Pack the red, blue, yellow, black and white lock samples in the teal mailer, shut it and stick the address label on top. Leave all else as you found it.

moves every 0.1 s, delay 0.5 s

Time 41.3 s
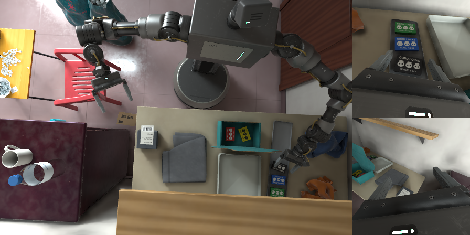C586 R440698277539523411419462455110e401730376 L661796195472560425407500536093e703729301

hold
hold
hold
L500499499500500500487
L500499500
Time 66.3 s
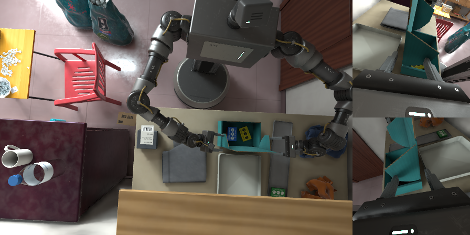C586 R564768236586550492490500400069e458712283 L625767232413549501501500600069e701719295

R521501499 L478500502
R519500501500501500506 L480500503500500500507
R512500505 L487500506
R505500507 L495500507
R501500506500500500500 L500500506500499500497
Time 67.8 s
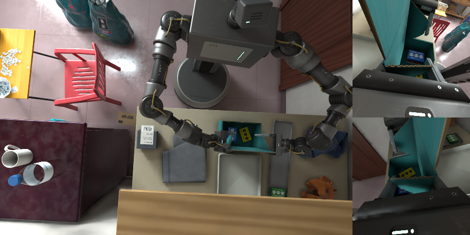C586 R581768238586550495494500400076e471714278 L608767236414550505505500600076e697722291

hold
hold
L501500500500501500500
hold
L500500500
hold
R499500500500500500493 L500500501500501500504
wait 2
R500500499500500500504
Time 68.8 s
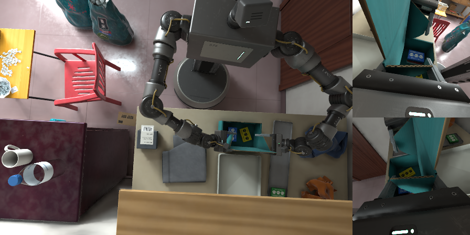C586 R581768238586550495494500400076e471714278 L608767236414550505505500600076e697722291

R499501502497500500500 L500501502497500500500
R499503505492500500500 L501503506491500501500
R499506510486500501500 L502505510486500501500
R499507512483500501500 L502507512483501501500
R499509513481500501500 L502509513481501501500
R499510512480500501500e491505503 L502510512480501501500
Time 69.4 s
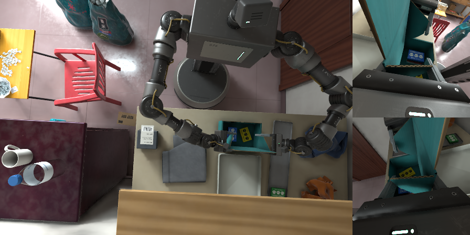C586 R581768238586550495494500400076e471714278 L608767236414550505505500600076e697722291

R499511512480499501500e494506502 L502511512480500502500
R499512511480500501500e495510502 L502512511480500502500
R499513510480500501500e494517503 L503513511480500501500
R499513509481500501500 L503513510481500501500
R499513508482500501500 L502513508482500501500
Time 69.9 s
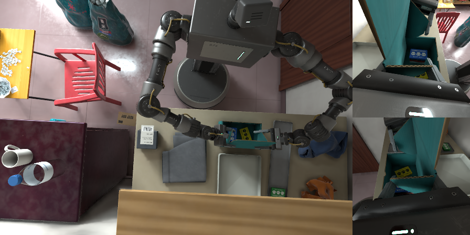C586 R581771242586548482494474404076e468715279 L609770241413549492505526596076e703723299

R499513507484500501500 L502512507484501501500
R499510505488500501500 L502509505488501501500
L502506503
hold
hold
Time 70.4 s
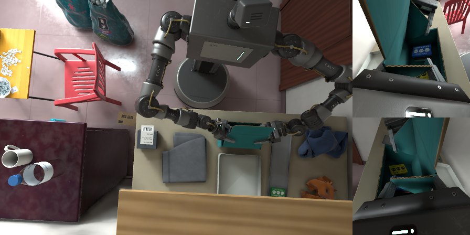C586 R581776247585541467495444417076e465721280 L609776245412541476504556583076e708725309

R498501501501500500522
hold
hold
L502501501501500500500
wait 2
R499500501
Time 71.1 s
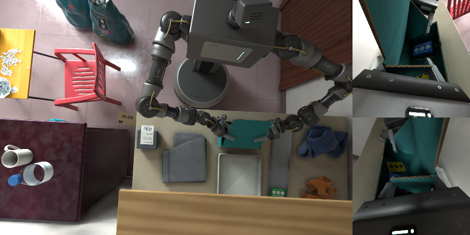C586 R581779248584537461495433426076e465727281 L609779247412537471504567574076e709726311

R488494507
R475487514
R461480520
R457475522500500500500e456477518
R462467513503504501500e464462515
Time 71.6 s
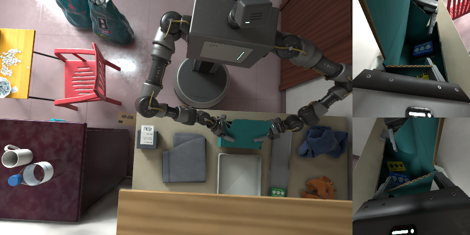C586 R581779248584537461495433426097e465727281 L609779247412537471504567574076e709726312

R473459501507508502500e481449509 Le500500500
R487454487510512503500e502436501
R497452479512514504500e517429498
R504452475513515505500e530424498
R509456477513515505464
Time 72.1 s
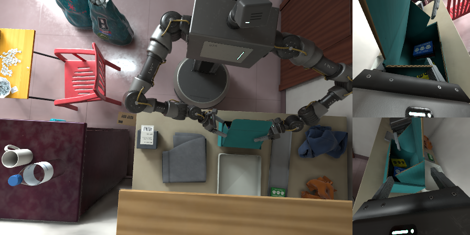C586 R566771256584538461495433425098e451721286 L609779247411537471504567574076e709726312

R524465483512514505500
R541477491511513504500
R554489499509511503500
R558497503507509502500e575477494
R556500505506507502500
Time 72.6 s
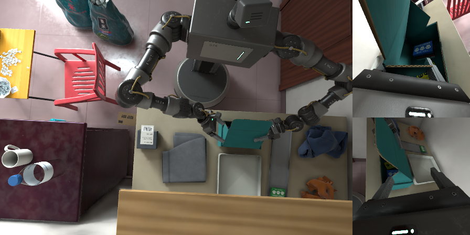C586 R562749249572550452482447417098e452692288 L609779247412537471504567574076e709726312

R551501506505506502500
R533506511503504501500
R515512516
R502516518
R499518518
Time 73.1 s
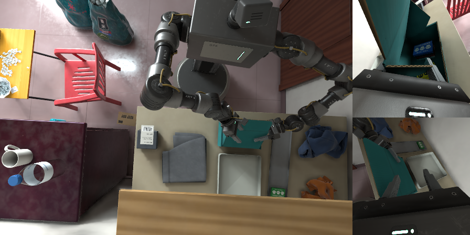C586 R583741246560561449469459414062e481671285 L609779247412537471504567574076e709726312

R500520515
R501524512500500500497
R501527508
R500528503501500501495e507517494
R499528496e505518494
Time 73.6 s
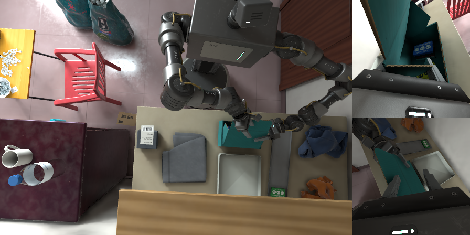C586 R594746253557564448466461414062e500670285 L609779247412537471504567574076e709726312

R499527490500500501496
R498525486
R498520485499500501503
R499509493
R499497503
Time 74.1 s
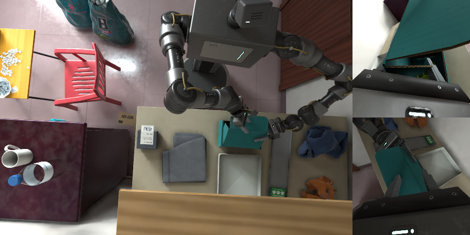C586 R595756257557564449465462414056e503676282 L610779247412537471504568573075e709726312

R500486509
R500483510
R500487505
R499494501
hold
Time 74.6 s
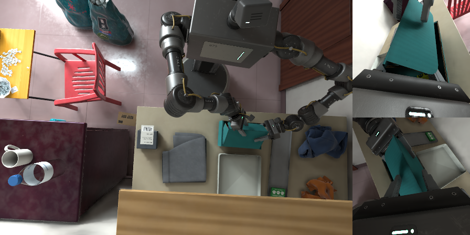C586 R595764253557564449466462414055e503684280 L610779247412537471504567574075e709726312

hold
hold
L499501500500500500523
hold
hold
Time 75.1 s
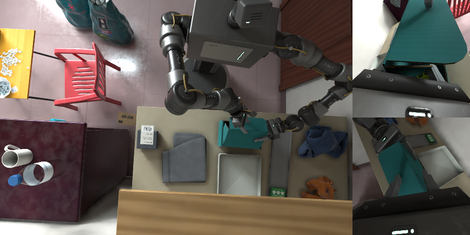C586 R595759257557564449466462414055e504679282 L610779247412537471504567574075e709726312

hold
hold
hold
L507496503
L520490507
L534483513
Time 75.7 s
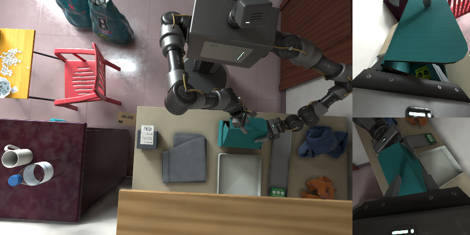C586 R595759257557564448466462414055e503679282 L609779247412537471504567574096e709726312

L544479517
L545479511502501500500
L541482498505500498500
L528489478509500497500
L512499459513499495500
L498506446516499494472e481518447
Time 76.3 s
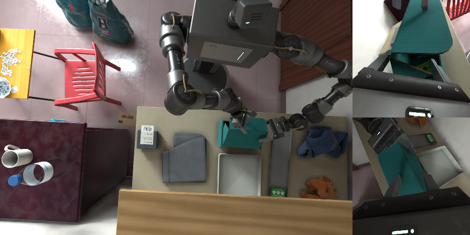C586 R595759256557564449466462414055e503679282 L616776249412537471504567574098e712722317

L493509442517499493500e473516438
L493508442517499493500e466510434
L493509443517498493500e459505433
L489510445517498493500e451497431
L481514449517498493500e443494430
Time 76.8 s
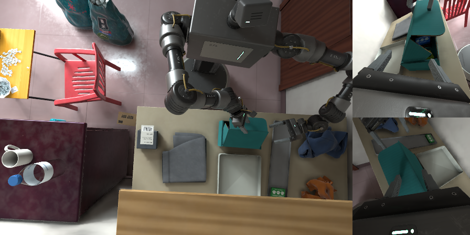C586 R595759257557564448466461414055e503679282 L633769245413543475506559581098e714717322

L469518462516499493500
L457523479513499494500
L449526494511499494500
L448527503510499495500
R501504499 L447527506509499496500
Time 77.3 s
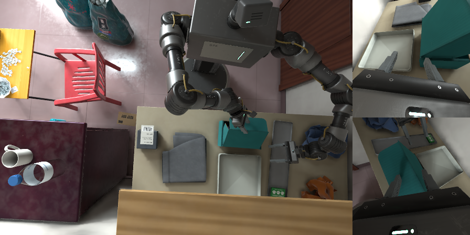C586 R595759257557564448466461414055e503679282 L630773218419557488509533594070e697721290

R502510496500501500500 L449526508508499496500
R502515493500501500497 L460520511507499497500
R502517492 L477512517
R501517492500500500497 L494505517
R501517494
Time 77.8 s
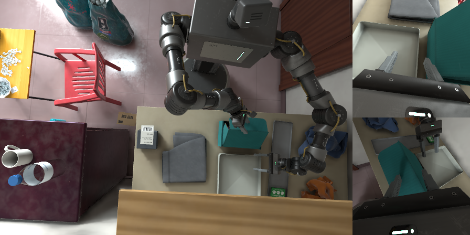C586 R595759257557564448466461414055e503679282 L610784208425566501509510599070e674723270

R500517497e503512497
R499518501
R499519505500501500497
R500519507
R500519507500500501496
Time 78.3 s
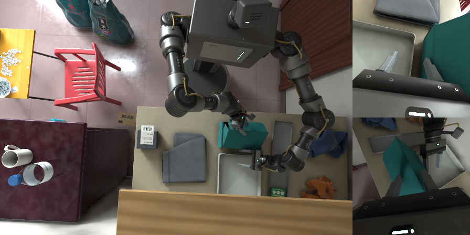C586 R595765254556564448465462414052e504684280 L594792214427568506508500600069e669729267

R501519507
R501515506e501519496
R501509503e499514497
Re499506499
hold
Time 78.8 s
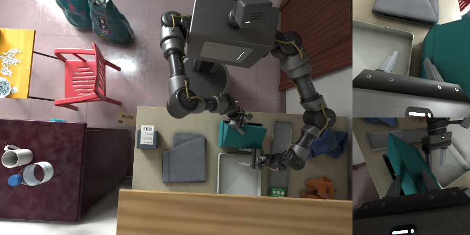C586 R596772255557564448465462415051e505690278 L594792215427568506508500600070e669729268

L500500501
R500502500501501500510
R501504503
R503506506500500499516
R504508508e503512498
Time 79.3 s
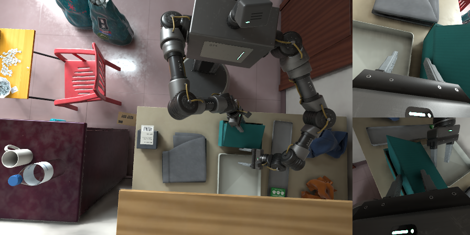C586 R596778258556564448465461415048e506695277 L594792215427568506508500600070e669729268

R503508509e499514498
R502508509502498499500e492520496
R500509507503496497500e481522496
R499509505504494495500e476520496
R498509504504494495500e477518497
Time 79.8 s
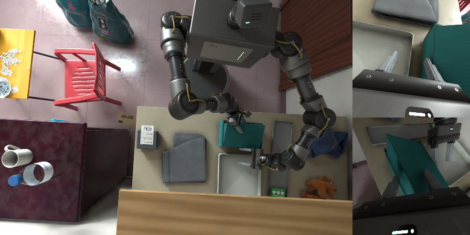C586 R596779259556564448465462415070e507696277 L594792215427568506508500600070e670729268

R498509504505494495500
R499509504505494495500 L502498499500500500460
R498509504505493495500 L510490495500500501460
R498509503505493496500 L521478490500500502460
R498509503505494496500 L534467491501500504467
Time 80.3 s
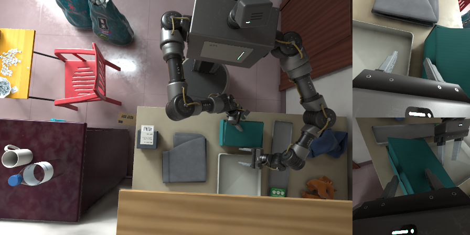C586 R597783262560563452467465413070e502705276 L594792215427568506508500600070e670729268

R499508502504495496500 L542462499501500505500
R499506502 L545466516501500505500
R499501501502499499474 L544474531500500505500
R497490502505503498500 L540484544501500505500
R493479502508507495500 L537489549501500505500
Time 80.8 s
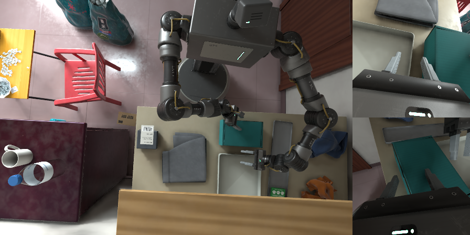C586 R596787263570561463474473407070e493712275 L598788213426567506508500600047e671727268

R482474502511510492500 L530493546501501504500
R469479502512512491500e462494504 L523494539500501503500
R458487501513513490500e453499508 L512496523
R453493501513514490500e449506512
R452497501513514490500
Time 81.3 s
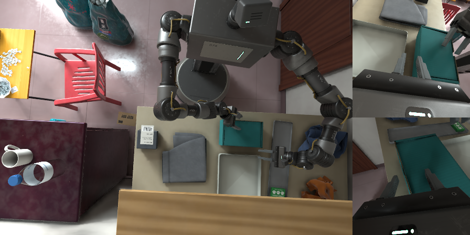C586 R596787264573560468476479405069e489715275 L618774222421561506508500600028e688720280

R451498500514514490500
R451497501514514490500
R452497502513513490500e450506525
R452497502513513490500e451504528 L500500501
R452497501513513490500
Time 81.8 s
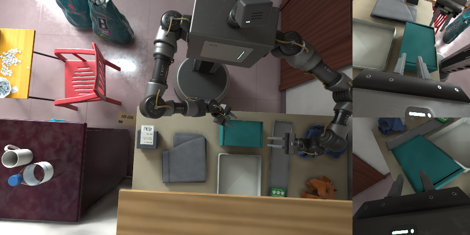C586 R581779265575556465456503410044e470713278 L628771238419558506508501600028e701720295

R452497500513513491500
R451498501513514491500
R452497501513514490500
R451497501513514490500e460498541
R451497501513513490500e465494541
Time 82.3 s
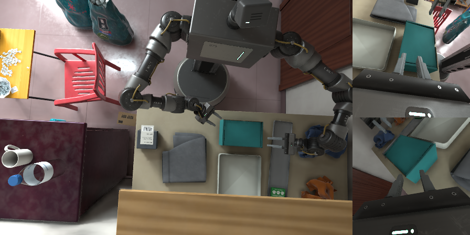C586 R560777266576552460441528424044e445718289 L628772237419558507509500600028e700721295

R451497501513513491500
R452497501513513490500
R451498501514514490500
R451498501514514490500
R451498501513513491500e480490542
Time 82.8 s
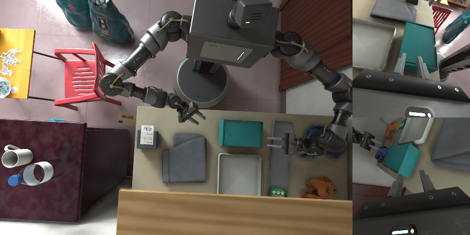C586 R534776266574549453432555451044e423719308 L628772237419558507509500600028e700721295

R451497500513513491500
R451498500513514491500
R451498501513514490500
R450498502513514490500
R450498501514514490500
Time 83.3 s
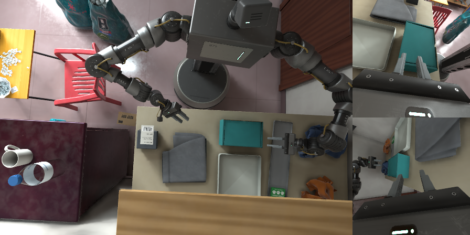C586 R510775266571548448435574481044e409716329 L628772237419558507509500600028e700721295

R451498501514513491500
R451498501513513491500
R451498501513513491500
R451498501513514490500
R451498501514514490500
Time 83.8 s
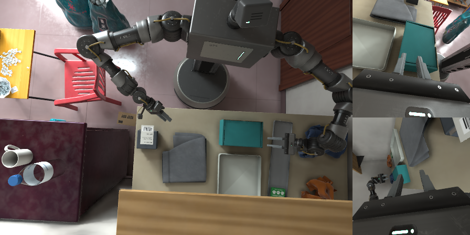C586 R486774267566549443448584512044e402713350 L628772237419558507509500600028e700720295

R453500501513514490500
R458503499513514491500
R471513496513514491500
R485522492513513491500
R498528490512511492500e500501479
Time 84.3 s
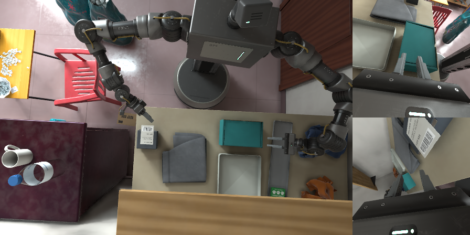C586 R462772267561552440468585541044e400713365 L628772237419558507509500600028e700720295

R504527489509509493500e500500478
R505518493506506496500
hold
R501500500
hold
